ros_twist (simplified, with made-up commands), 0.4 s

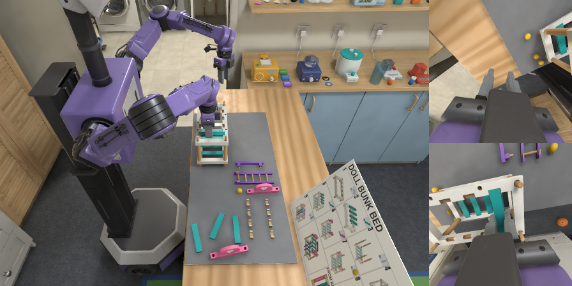R 409 -23 168, 0 0 -100, -1 -100 0, 19. L 480 320 190, 0 -1 -100, -66 -75 1, 30. Base. Camera 433 -801 926, 0 69 -72, 100 -1 -1

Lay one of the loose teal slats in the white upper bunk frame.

right_twist: {linear: {x: 0.000, y: -0.001, z: 0.000}, angular: {x: 0.00, y: 0.00, z: 0.00}}
right_gripper: {position: 0.034}
left_twist: {linear: {x: 0.000, y: 0.000, z: 0.000}, angular: {x: 0.00, y: 0.00, z: 0.00}}
left_gripper: {position: 0.030}
cmd_vel: {linear: {x: 0.000, y: 0.000}, angular: {z: 0.000}}
